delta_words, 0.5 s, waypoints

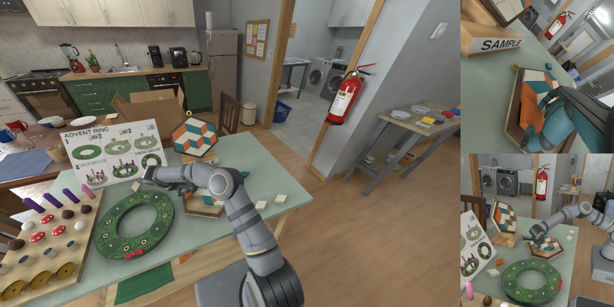R -199 616 455, 0 100 2, 93 -1 37, 21, tips 14 16 91, 14 61 92, 6 37 55. Base. Camera 1449, 0 63 78, 100 0 0

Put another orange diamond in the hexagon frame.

R down 6 away 1 close 15t500504499i501495499m500500500 B500500500
